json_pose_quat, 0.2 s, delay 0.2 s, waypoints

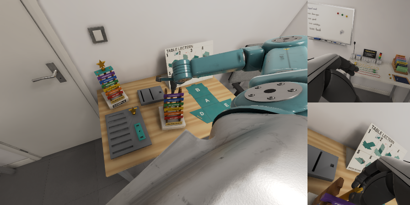R 368 -439 1022, 1 1 -100, 62 -79 0, 8, tips 15 36 124, 22 58 124, 4 59 125. L 381 484 1345, 75 14 -64, 15 -99 -4, 96, tips 15 12 123, 21 -106 124, 4 -106 125. Base. Head -42 51. Camera 90 -51 1479, 47 -42 -77, -67 -75 0
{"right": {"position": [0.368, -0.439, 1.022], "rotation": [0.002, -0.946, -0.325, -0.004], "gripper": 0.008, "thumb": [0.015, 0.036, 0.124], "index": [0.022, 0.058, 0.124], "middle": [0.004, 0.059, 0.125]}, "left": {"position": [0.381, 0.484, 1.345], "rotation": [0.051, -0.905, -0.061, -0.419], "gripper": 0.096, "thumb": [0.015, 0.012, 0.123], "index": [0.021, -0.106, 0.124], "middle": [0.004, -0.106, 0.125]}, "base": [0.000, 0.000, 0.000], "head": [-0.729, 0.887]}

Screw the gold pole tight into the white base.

{"right": {"position": [0.370, -0.442, 1.023], "rotation": [0.003, -0.997, 0.079, -0.001], "gripper": 0.000, "thumb": [0.017, 0.048, 0.120], "index": [0.021, 0.053, 0.123], "middle": [0.004, 0.055, 0.123]}, "left": {"position": [0.381, 0.484, 1.344], "rotation": [0.051, -0.905, -0.061, -0.418]}, "base": [0.000, -0.001, 0.000]}
